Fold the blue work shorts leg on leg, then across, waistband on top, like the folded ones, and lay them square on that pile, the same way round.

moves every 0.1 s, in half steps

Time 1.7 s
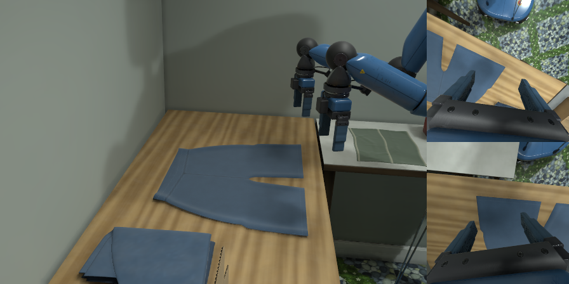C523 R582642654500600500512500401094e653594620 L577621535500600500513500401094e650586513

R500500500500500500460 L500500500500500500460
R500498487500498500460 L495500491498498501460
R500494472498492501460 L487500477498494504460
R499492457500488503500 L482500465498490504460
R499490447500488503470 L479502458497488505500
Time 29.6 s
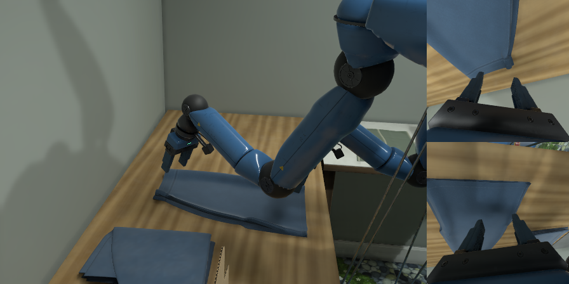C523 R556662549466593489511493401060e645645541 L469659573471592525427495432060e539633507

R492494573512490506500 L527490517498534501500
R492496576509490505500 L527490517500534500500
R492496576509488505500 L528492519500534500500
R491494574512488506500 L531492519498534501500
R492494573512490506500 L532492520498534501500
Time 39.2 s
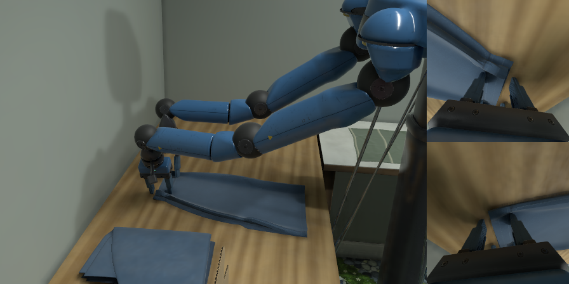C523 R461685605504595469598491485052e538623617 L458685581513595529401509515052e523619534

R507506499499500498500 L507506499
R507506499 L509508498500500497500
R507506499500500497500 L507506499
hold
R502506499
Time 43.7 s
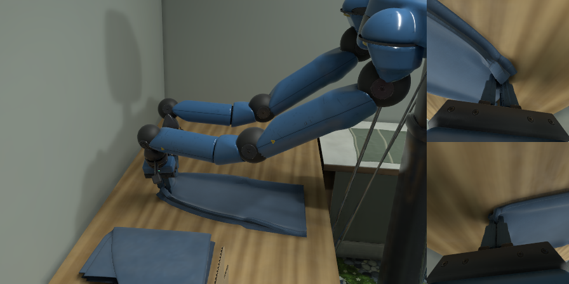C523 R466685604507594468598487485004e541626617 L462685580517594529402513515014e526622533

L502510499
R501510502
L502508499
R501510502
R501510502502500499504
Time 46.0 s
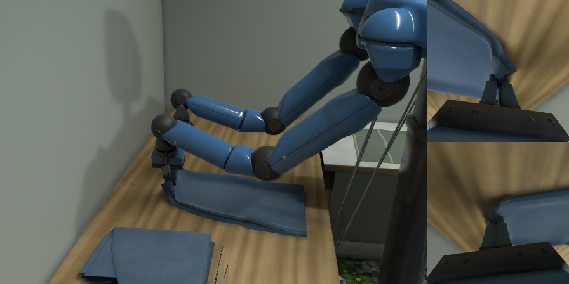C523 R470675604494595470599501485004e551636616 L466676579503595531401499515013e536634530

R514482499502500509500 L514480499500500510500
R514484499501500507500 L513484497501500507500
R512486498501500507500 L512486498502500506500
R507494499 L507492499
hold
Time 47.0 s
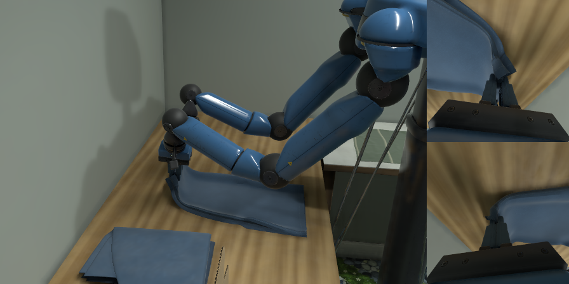C523 R473671603486595471598509485004e556641615 L469671579495595532402490514013e541639529

R519474498502500512500 L519474498502500512500
R522468498503500513500 L520468496503500513500
R523466497504500515500 L525466496501500514500
R525466496503498516500 L527464496503500516500
R529466497501500517500 L527464496503500516500
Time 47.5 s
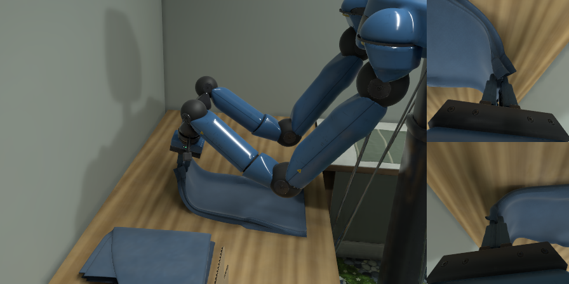C523 R479662602473592473596524486004e564646614 L476662578482592534404477514012e549645527

R530464496501500517500 L529464495501500517500
R532464495503500516500 L532466495501502517500
R535466495504500515500 L535466495503502516500
R535470495503500513500 L535468495503500513500
R535472495503500513500 L535470495503500513500
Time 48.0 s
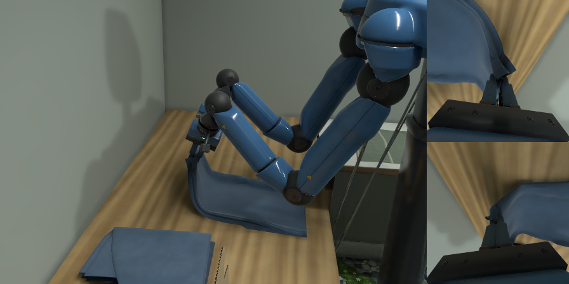C523 R489653601460588475592538486004e573652613 L485653577469588536409462514012e557650525

R532474495503500513500 L532474495502500512500
R530476496502500512500 L529476495502500512500
R526480497500500510500 L527480496500500510500
R520486496502500509500 L523484497501500507500
R513492497 L513492497501500504500
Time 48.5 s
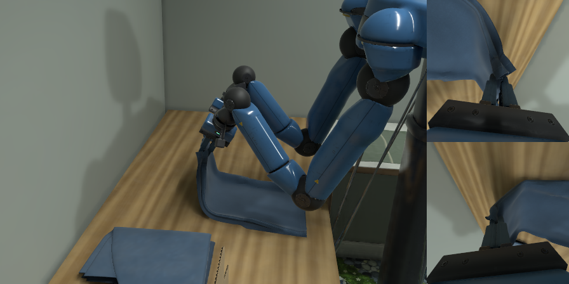C523 R495648600452584476588546487004e580655612 L492647576461584537412454513012e564653524

hold
hold
hold
hold
hold
B499500500
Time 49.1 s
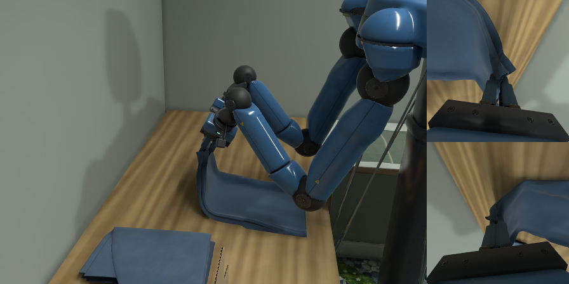C523 R496647600452584476587547487004e580655612 L492647575461584537413453513012e564653523

B493500500
B482500500
B468500500
R510494500500500503500 B457499500
B448499500
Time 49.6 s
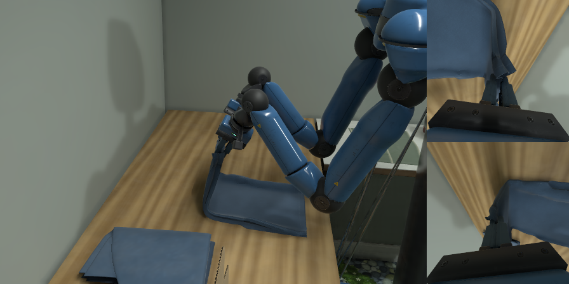C523 R511648598451584476587547487004e593655610 L507647573461584537412453513012e577653522

B442499500
B439499500
B439499500
B443499500
B449499500
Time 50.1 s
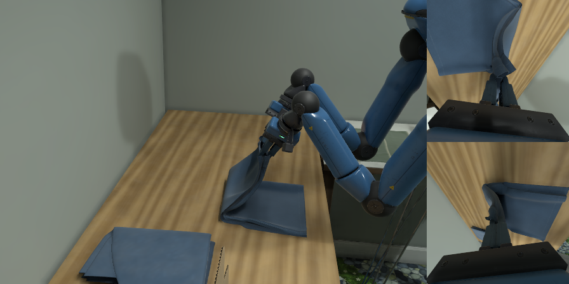C523 R544647593451584476587547487004e626655606 L540647568460584537413453513012e609653517

B458499500
B468500500
B481500500
hold
hold
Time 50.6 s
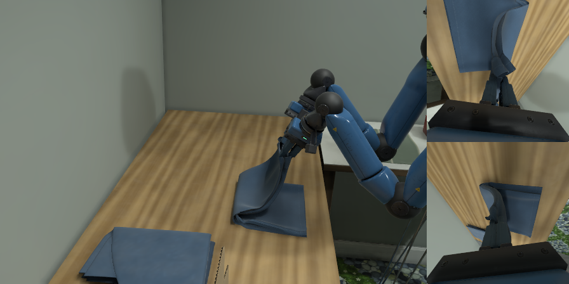C523 R556647591451584476587547487004e640655603 L553647566460584537413453513012e624653514

hold
hold
hold
hold
hold
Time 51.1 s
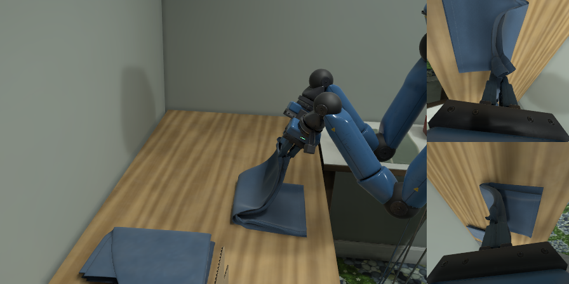C523 R556647591451584476587547487004e640655603 L552647566460584537413453513012e624653515

hold
hold
hold
hold
hold
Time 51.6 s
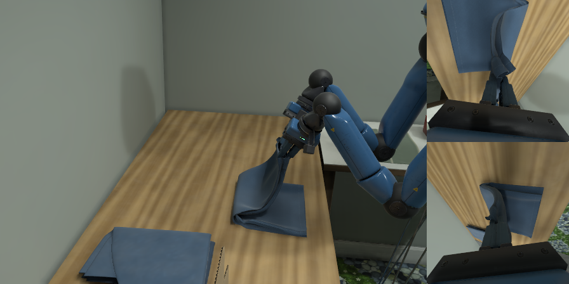C523 R555647591451584476587547487004e640655603 L552647567461584537413453513012e624653515

hold
hold
hold
hold
R509504498 L509504498
R516512497 L516512497
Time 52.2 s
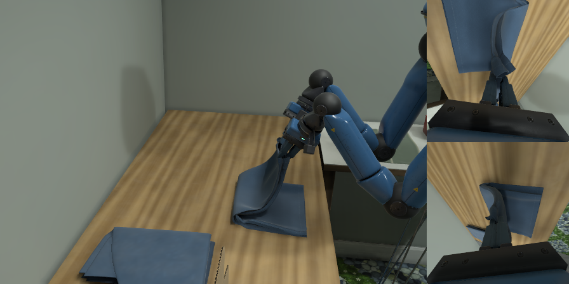C523 R556648591451584476587547487004e641655603 L552648566461584537413453513012e624654514

R519516498500500503500 L520516496500500503500
R520518496 L520516496
R523520497503500503500 L523520497501500502500
R526524497503500503500 L526524497503500503500
R527526496500500503500 L527526496
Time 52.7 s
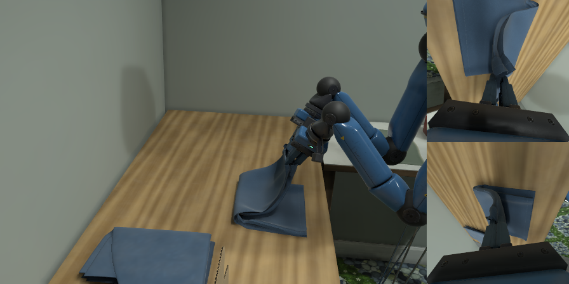C523 R561653590450583477586549487004e651658603 L557653566459583537413452513012e633657510

R529526495500500503500 L529526495500500503500
R527528496501500504500 L529528495500500503500
R527530496 L529528495500500503500
R527530496500500503500 L529530495501500504500
R527530496501500504500 L527532496
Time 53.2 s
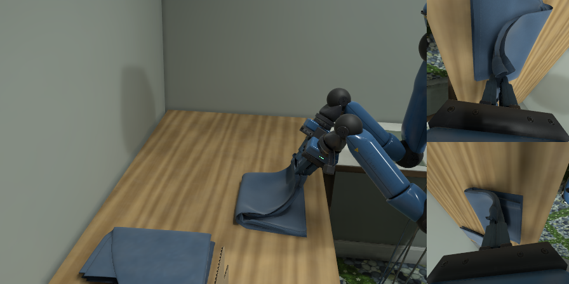C523 R569662589447582476585551487004e665660603 L566662564456582538415449513012e644660503

R527530496 L527530496501500504500
R527530496501500504500 L527530496501500504500
R526532497501500504500 L525530496501500504500
R524530498501500504500 L525530496
R523530497501500504500 L523530497500500503500
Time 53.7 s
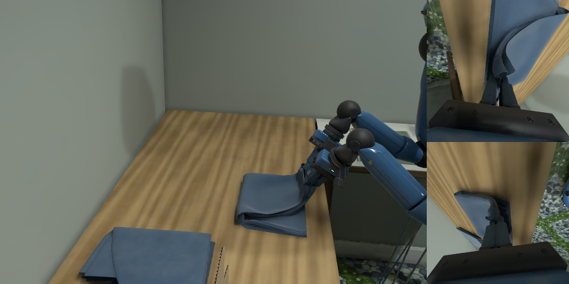C523 R577670588444580477583555488004e680660603 L573670563453580538417446512012e655660495

R520528496501500504500 L520528496501500504500
R519526498 L519526495501500504500
R519524498500500503500 L519524498
R514520499 L516520497500500503500
R512516498500500503500 L512516498
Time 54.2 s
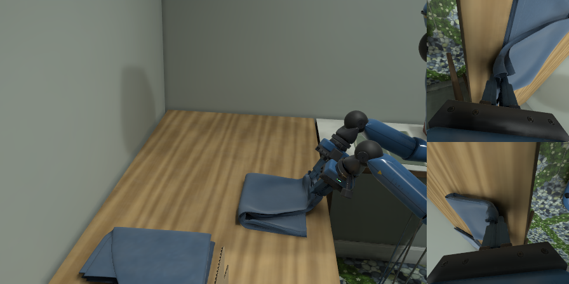C523 R581677587442578477581557488004e691658603 L578677563451578538419443512012e662660489

R507510499501500502500 L507510499
hold
hold
hold
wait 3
R504502499 L504502499
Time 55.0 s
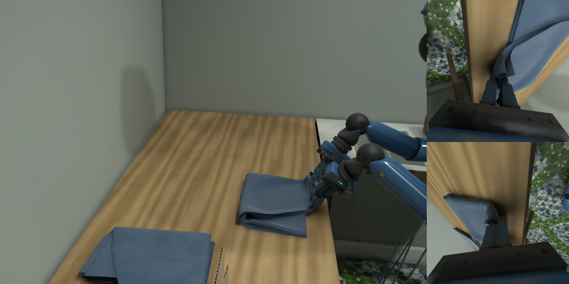C523 R582679587441578477581558488004e693658603 L579679562450578538419443512012e662660488

R507506499 L506506498
R507506499 L507506499
R507506499 L507506499
hold
hold
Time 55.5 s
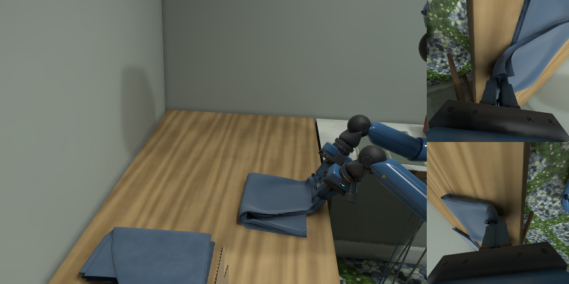C523 R584680587441578478581558488004e695657604 L580680562450578538419443512012e664659486

R500500500
hold
R500500500500500500531 L502500499500500500523
R503500500
R506498501 L504500499
R507498499 L509498498
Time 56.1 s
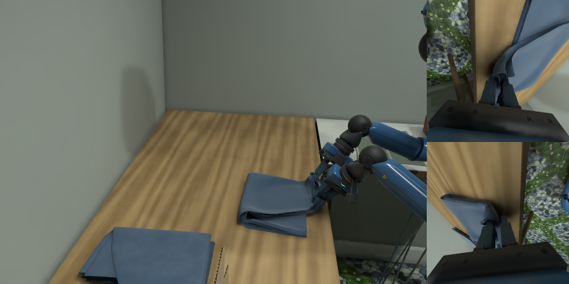C523 R585680587441578477581557488024e695657604 L581680562451578538419443512021e664659486

R512498498 L512496498
R516498497 L514498499
R516498497 L517498499
R519498498 L520498496
R523498497 L523498497
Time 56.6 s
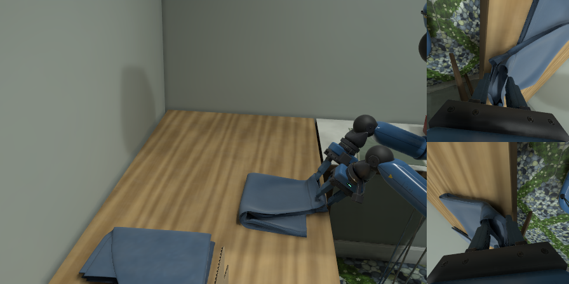C523 R589680586441578478581557488035e700656604 L585680561451578538419443512035e666659483

R526494494 L526494497
R526490494 L527492496
R526488497 L525488496
R522484498 L520484496
R512490498 L513490497
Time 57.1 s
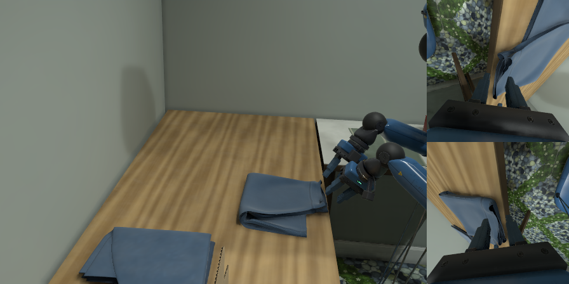C523 R596677585441578478581558488035e706653606 L592677560450578538419442512035e668658479

hold
hold
hold
hold
R502498499 L500498500
R502488499e501488502 L500488500e500490500
